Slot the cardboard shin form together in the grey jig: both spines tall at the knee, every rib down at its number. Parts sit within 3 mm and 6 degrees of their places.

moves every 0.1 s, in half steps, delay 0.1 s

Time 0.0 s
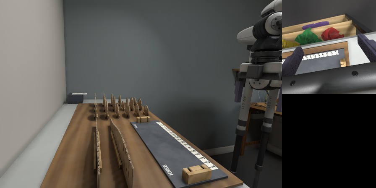C509 R591524357500600500534499406110e679484348

hold
B501498500
B505494500
B510489499
B516482498
B521476498
B525471498
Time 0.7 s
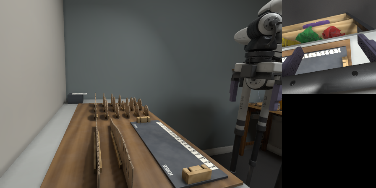C509 R585524360500600500534500406110e671484352

B529467498
B532463497
B535459497
B537456497
B539454497
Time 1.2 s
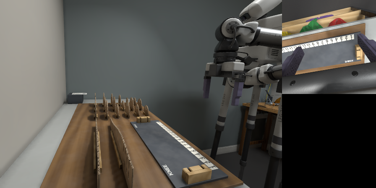C509 R564524373500600500533500406110e649484365

B540454497
B540454496
B539455496
B537457497
B535459497
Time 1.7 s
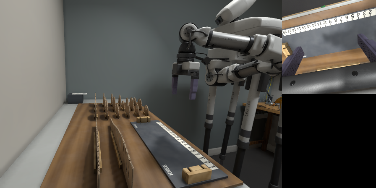C509 R536524390500600500532499405110e621484381

B533462497
B529466497
B525471498
B520476499
B516482499
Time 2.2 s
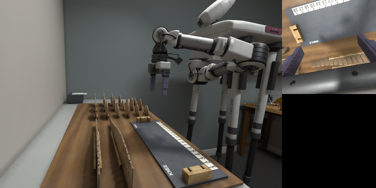C509 R516524403500600499531499405110e602484392

B511488499
B506494499
hold
hold
hold
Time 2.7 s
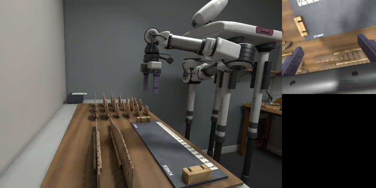C509 R511524406500600499531499405110e598484395

hold
R485510484500486500460
R472520464500470500460
R460528447500450500460
R455530442500436500500
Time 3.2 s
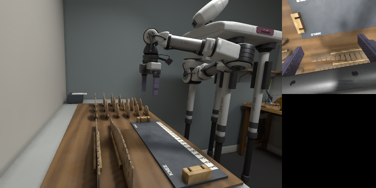C509 R507527402500600500543500410110e595484394

R455530444498426500500
R457528446498426500460
R460528449500426500460
R462526449500426500460
R462528451498426500460
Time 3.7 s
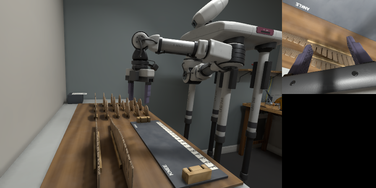C509 R497534388501600500588499452056e585484393

R460528449498426500469
R458532448498426500500
R455536444500428500500
R455538444500438500500
R460540449498450500500
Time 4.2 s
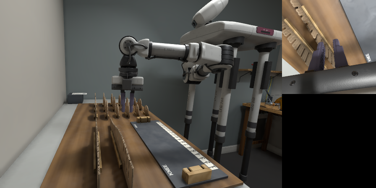C509 R486542375501600500599499513018e572487393

R472534464498470502500
R483526478
R494514489
hold
R500500500
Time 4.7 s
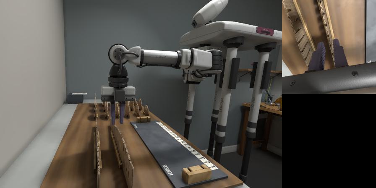C509 R481548368500600500595500531018e567491394

hold
hold
R500520500500500498500
R500540500
R500550502
R500544502
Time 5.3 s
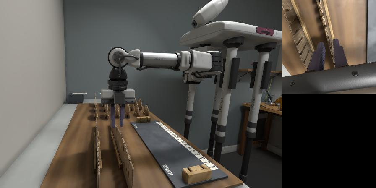C509 R481553368501600500595499531018e567493393

R502532500
R500520500500500500482
R500510500
hold
hold
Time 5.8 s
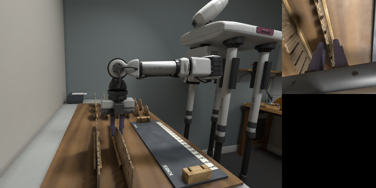C509 R481559369501600500595499531018e567496393

hold
hold
R500496500
R500476500
R502450502
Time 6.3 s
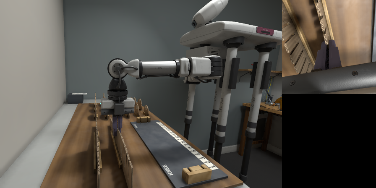C509 R481558369501600500595499531003e567495393

R510422502
R523414507
R549436515
R575468525
R604494533
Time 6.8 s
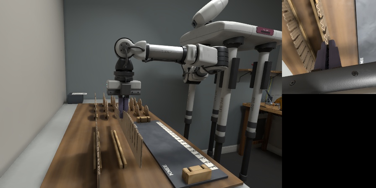C509 R490542372501600499595499531003e577486393

R621504540
R628510541
R621512540
R604516535
R585518529
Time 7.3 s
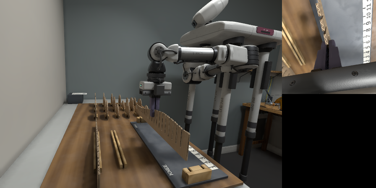C509 R519544381501600499595499531003e607485397

R556520520
R532520511
R513514504
R504506501
hold
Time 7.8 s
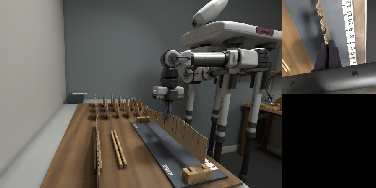C509 R527548384501600500595499531003e615486399

hold
R502506500498500502500
R504512497496498503500
R504514497
R500512500
R498510502
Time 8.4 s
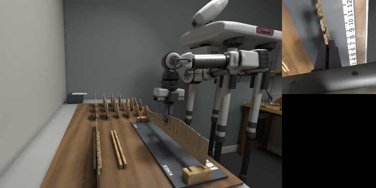C509 R528550383500600498595500532003e616487399

R497508507
R499508504
R500514500500500500500
R500520498502500500500
R500524498
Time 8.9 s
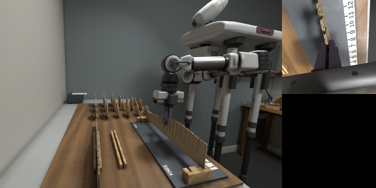C509 R528553384500600499595500532003e616489399

R500522498502500502500
R500518500
R500512500
R500508500
hold
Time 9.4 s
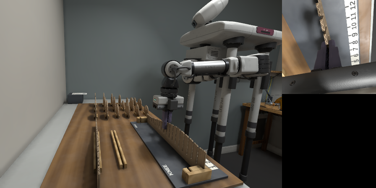C509 R528557384500600499595500531003e616491398

hold
hold
R500502500502500500515
hold
hold
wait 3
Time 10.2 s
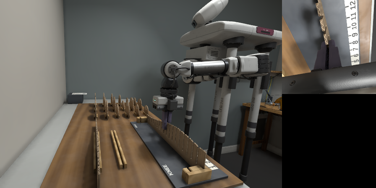C509 R528557384500600499595500531003e616491398

hold
hold
hold
hold
R500486500
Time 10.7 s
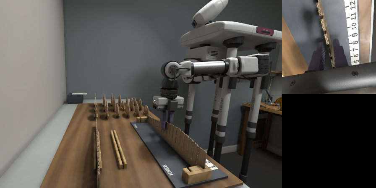C509 R528558384500600500595500531018e616491398

R500460500
R498422498
R495390497
R487382494
R476394491
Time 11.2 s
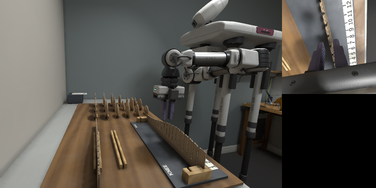C509 R527541383500600500595500531018e615482400

R451432485
R423476475
R396512467
R379526460
R368530455
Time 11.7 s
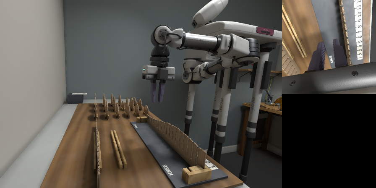C509 R510531378500600501595499531018e594479395

R362532454
R363536454
R366538456
R383542459498500500500
R402548468
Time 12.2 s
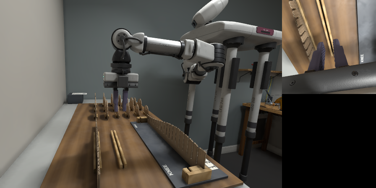C509 R477538367500600501595499531018e558487396

R434548476
R461542486
R485530492
R495516497
hold
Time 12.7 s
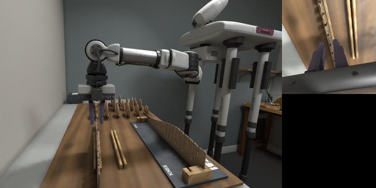C509 R464548363500600501595499531018e546493400

hold
hold
R502522500500502498500
R502542500
R502554502
R500546500
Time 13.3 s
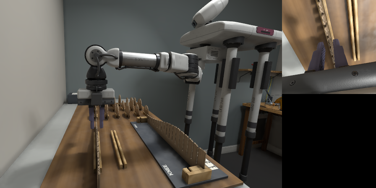C509 R465553363501600500595499530018e546496399

R502534500
R500520500498500500482
R500510500
hold
hold
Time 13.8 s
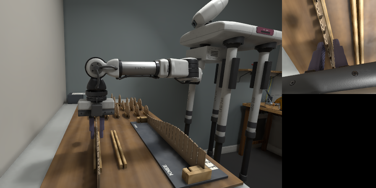C509 R465560363501600500595499531018e547498399

hold
hold
R500496500
R500474500
R502448502
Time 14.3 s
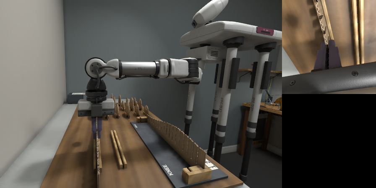C509 R465559363501600500595499531003e547498399

R517426505
R538426512
R574450523
R604478535
R625496540
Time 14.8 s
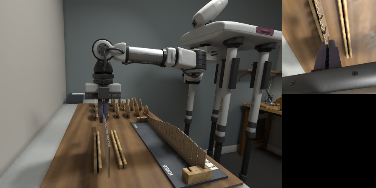C509 R475545366501600499595499531003e563488395

R632500545
R632502545
R628504543
R611508538
R592512531
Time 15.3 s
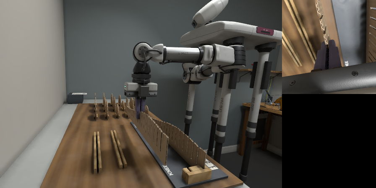C509 R506545377501600499595500531003e597485394

R562516521502500500500
R536518513
R515514506
hold
hold
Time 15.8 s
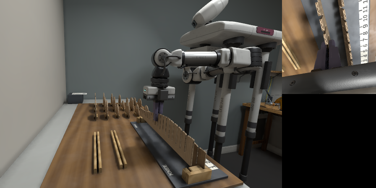C509 R518548381501600500595499530003e606486396

hold
R500504498498498500500
R501510496496498501500
R502514498
R502512500
R498508502
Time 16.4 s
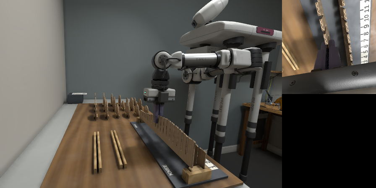C509 R518551380501600498595500531003e607487396

R499506504
R499510504
R500514502502500500500
R500520498
R500524498500500500500
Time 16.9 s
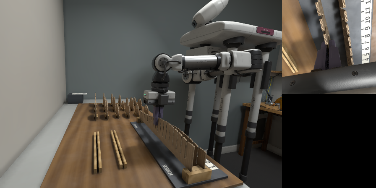C509 R518553380500600500595500531003e607488395

R500526500
R500522502
R498520502
R498522502
R498522502500500498500
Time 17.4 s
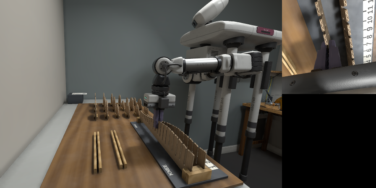C509 R518555380500600500595500531003e607490395

hold
hold
hold
R500502500502500502515
hold
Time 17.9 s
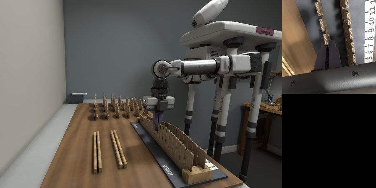C509 R518558380501600499595500531003e606490395

hold
hold
hold
hold
R498494500
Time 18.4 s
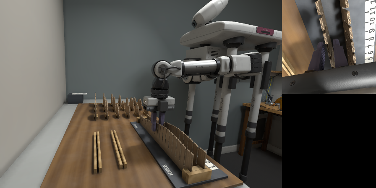C509 R518558380500600499595500531018e606491395

R498472500
R500444500
R502406500
R501380504
R498372527500508500500
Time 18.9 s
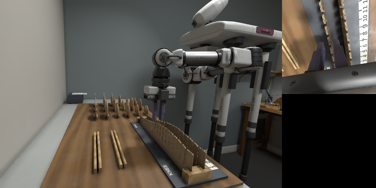C509 R518541380500600499595500531018e607482397

R497384557498518502540
R494414596497528505540
R492442623497536505540
R493464637495540505540e504474512
R493470641495542505540e495476509
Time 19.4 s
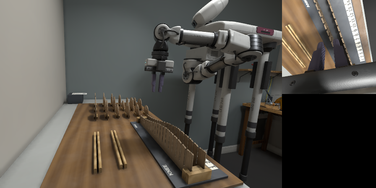C509 R517521404496600497600504507029e608472401

R491474643495542505540e476502491
R491474643495542505540e459514482
R491476641495542505540e447500486
R491476641495542505538e437476498
R491474643495542505500e412484493
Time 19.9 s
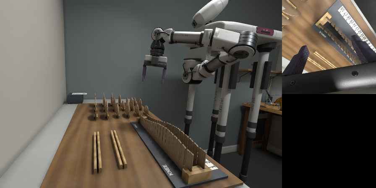C509 R515514439490599493596507472101e598470400

R492474645493542505500e390486495
R490476643492542503500e371480504
R490476643492544503500e357474520
R490474643492544503500e337482533
R491474643490542503500e334476554
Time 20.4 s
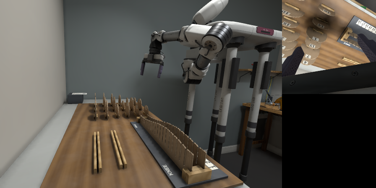C509 R513507474484598490579507439110e566464403

R491474641490540502500e335474574
R492476635490538502500e348478590
R493478616492534501500e370488591
R494484594492528503500e407484581
R496488567496520501500e433494563
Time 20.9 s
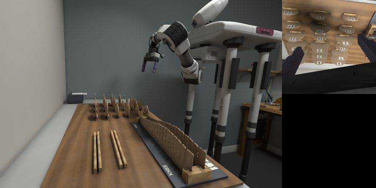C509 R511502505479597487556502417110e532459423

R499492545498514500500e448508544
R497496523e465516524
Re485508510
hold
hold
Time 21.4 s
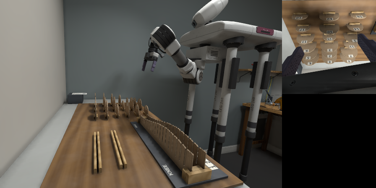C509 R511500511478597487551501414110e525460429

hold
R491514483502492502460
R478528463504482501460
R464548439508462501460
R454560424512446500500
R453566416512434500460
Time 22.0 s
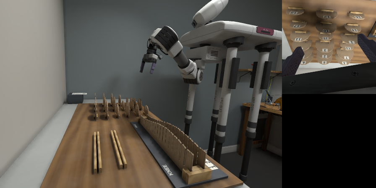C509 R506507503479597488566504425097e530466420

R453564418512430498460
R456562422512428496460
R456562424514426496460
R458562423513426494467
R456564422513428492500
